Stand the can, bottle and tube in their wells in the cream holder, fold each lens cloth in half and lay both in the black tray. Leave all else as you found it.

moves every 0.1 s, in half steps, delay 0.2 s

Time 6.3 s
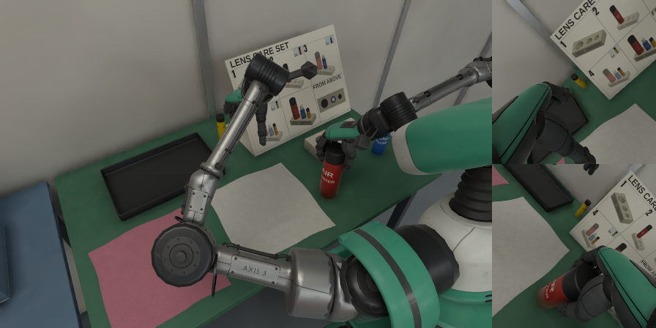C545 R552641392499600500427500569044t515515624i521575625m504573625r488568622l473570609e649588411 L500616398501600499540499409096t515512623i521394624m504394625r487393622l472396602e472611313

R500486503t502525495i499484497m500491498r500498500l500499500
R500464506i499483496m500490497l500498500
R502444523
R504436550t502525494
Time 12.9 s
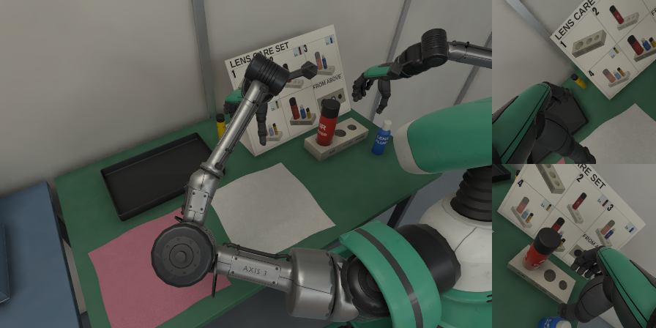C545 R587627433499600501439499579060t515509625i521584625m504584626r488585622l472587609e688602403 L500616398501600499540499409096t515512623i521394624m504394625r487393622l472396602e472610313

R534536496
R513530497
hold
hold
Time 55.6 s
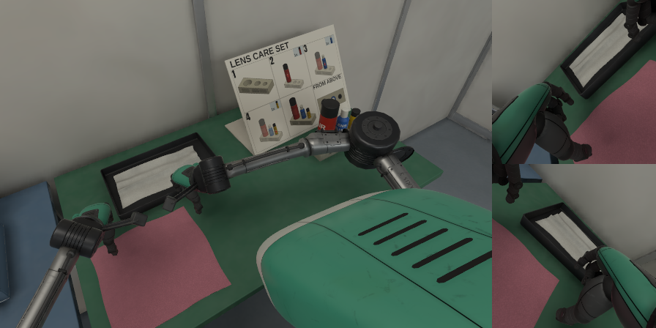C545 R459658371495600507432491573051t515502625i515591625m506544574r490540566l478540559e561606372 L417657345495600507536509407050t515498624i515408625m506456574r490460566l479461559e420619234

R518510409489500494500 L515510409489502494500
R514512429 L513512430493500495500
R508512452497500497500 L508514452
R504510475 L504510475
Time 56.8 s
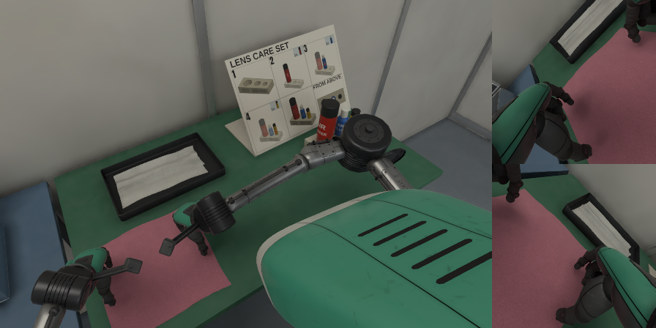C545 R463665350501600499431501573051t515502625i515591625m506544574r490540566l478540559e557607371 L422663324500600499536499407050t515498624i515408625m506456574r490460566l479461559e425622217

R500514500 L504522502
L504516502
L500512500
Ri501500500 L500514500
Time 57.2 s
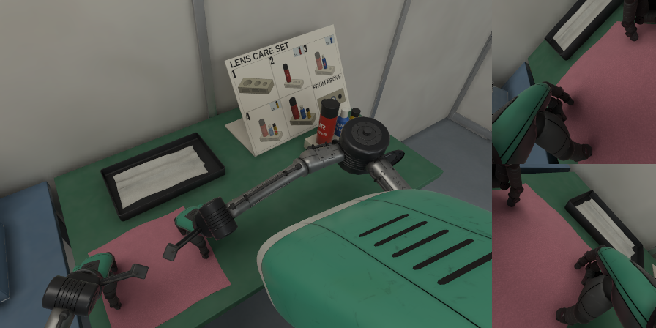C545 R463667350500600500431500573051t515502624i515591625m506544574r490540566l478540559e557609371 L422668324500600500536500407050t514498624i515409625m506456574r490460566l479461559e425623217

R500508500 L500512500
L499510499t502499500
L499508499499500499500i501500500
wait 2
Lt502499501
hold
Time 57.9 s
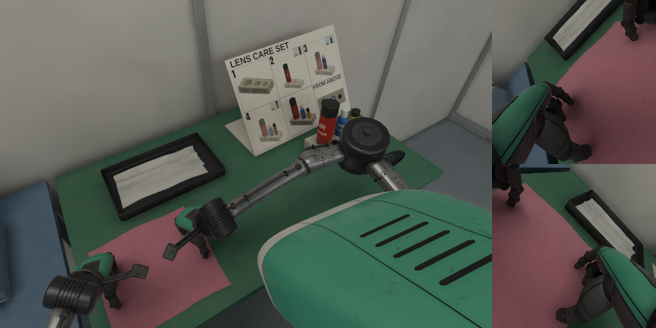C545 R463667350500600500432500573051t515502624i515592625m506544574r490540566l478540559e557609371 L422668324500600499536499407050t514498624i515408625m506456574r490460566l479461559e425623217

hold
Rt500502500i500496501 Lt501497500i500504500
R500506500t500504500i500494500 L500506500t501496500i500506500
hold
Rt500505500i500495500 L500504500t501495500i500507500
R500504500i500494500 Li501507500
Rt500506500i500493500 Li501507501
Lt501495500i501507501
Rt500506500i500493500 Lt500494500
Lt500495500i500506500
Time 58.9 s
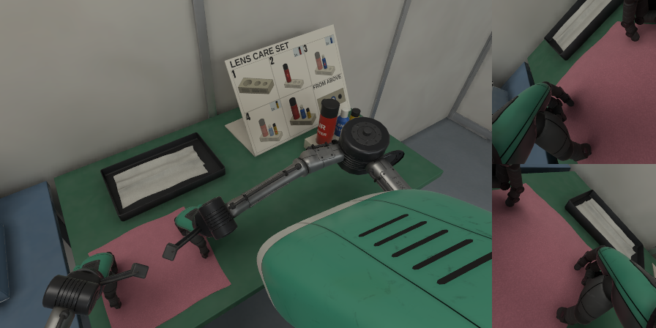C545 R463667350500600500431501573046t515505624i514587625m506544574r490540566l478540559e557609371 L422667324500600499536499407045t515495624i515412625m506456574r490460566l479461559e425623217

Rt500506500i500493500 L500506497t500495500
Lt500495500
Rt501505500 Li500506500
Rt501505500i501494500 Lt500495500
hold
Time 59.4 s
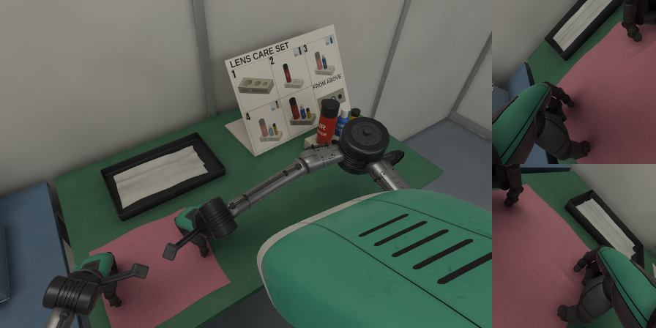C545 R463667350500600500431500573040t515509624i515583625m506544574r490540566l478540559e557609371 L422667324500600500536499407042t514492624i514414625m506456574r490460566l479461559e425623217

Rt500505500
R501506499t500505500i500494500 Lt501495500i501506500
Rt500505500 L499504499
hold
R501504501t500505500 Lt500500501
L500506500t500501500i500506500
Ri500495500
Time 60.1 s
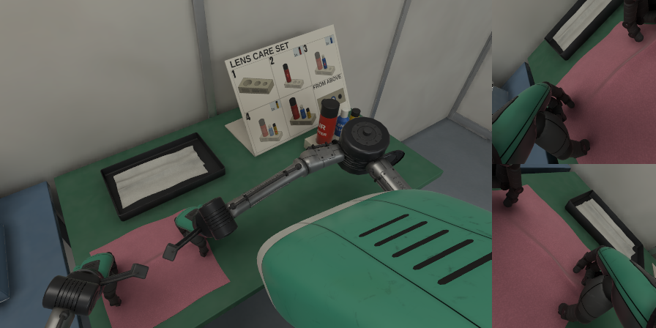C545 R463667350500600500431501573037t515511624i515581625m506544574r490540566l478540559e557609371 L422667324500600499536499407039t515491624i515417625m506456574r490460566l479461559e425623217

Rt500505500i500495500 Li500505500
L499504499
R500506500i500495500 Li501505500
Rt500505500 L499506499
R500504500i500495500
Li500505500
Ri501500500 Lt500495500i500504500
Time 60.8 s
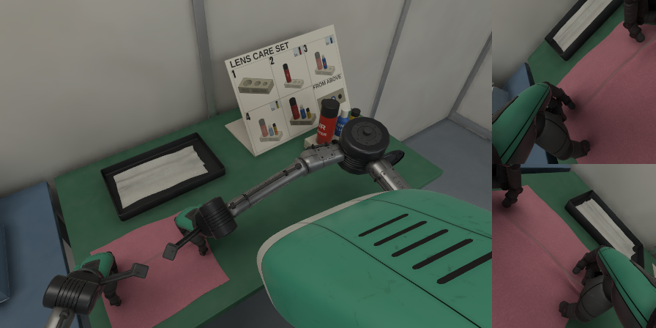C545 R463667351500600499431501573032t514514624i515579625m506544574r490540566l478540559e557609371 L422667324500600500536500407039t515492624i515419625m506456574r490460566l479461559e425623217

Rt500505500i500501500 Lt501490500i501509500m500500498r500499498l500500499
L500504497t501484499i501515499m500500497r500500497l501500497
Lt501484499i502516498m500500497
R500506500t500505500 L499506499t501486499i502516498m500500497r500500497l501499497
Lt500489499i501513498m500500497r500500497l501499498
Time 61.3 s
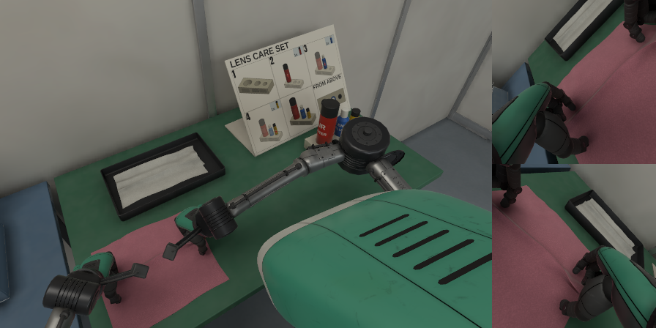C545 R463667350500600499431501573032t514515624i515580625m506544574r490540566l478540559e557609371 L422667324500600500536500407022t516479624i515427625m506456572r491460563l479461557e425623217

R500504500 Lt500489498i500509498m500500497l500499498
Rt501505500 Lt500489498i500507499m500500497r500500497l500500498
Lt500489498i500506499m500500497l500500498
Rt501505500 L499504501t500490498i500505499m500500497r499500497l500499498
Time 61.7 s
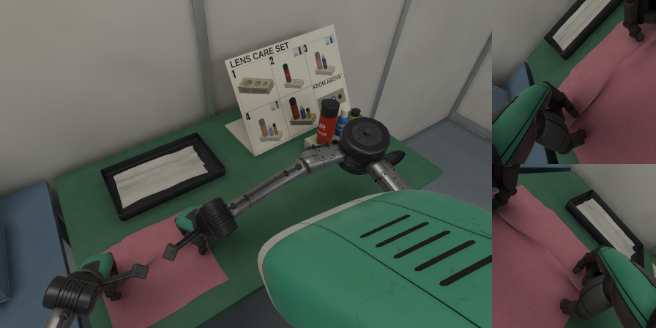C545 R463667350501600499431501573031t514517625i515581625m506544574r490540566l478540559e557609371 L423668324501600499536499407009t516472623i517441622m506456568r491460560l479460554e425623217

Lt501491498i501505499m500500497r499499498l500499498
Rt501502500 Lt501492498i501504499m500500497
Rt501506499i501494500m500500499r500500499 L499504501i501504500m500499498r500499499l500499499
Rt501512498i501489499m500500497r500500497l501500498 Lt500495499i500504499r500499499l500499499
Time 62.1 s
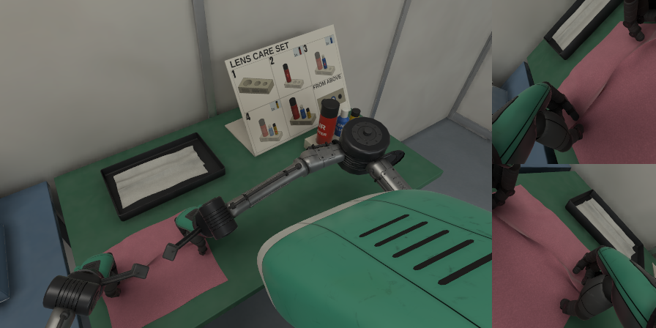C545 R463667350501600499431501573031t514516625i515580625m506544574r490540566l478540559e557609371 L422668324501600499536499407000t516464622i517445622m507456564r490459557l479459552e425623217

Rt502517497i502485498 L500504500t500494499i500505499m500499499
Rt501515497i501486498m500500497r500500497l501500497 L499506499t500493499i500505499r500499499
R500504500t501512498i501488498m500500497r500500497 Lr500499499
Rt500508499i500492499m500500497r500500497l500500498 Lt500492498i501506498
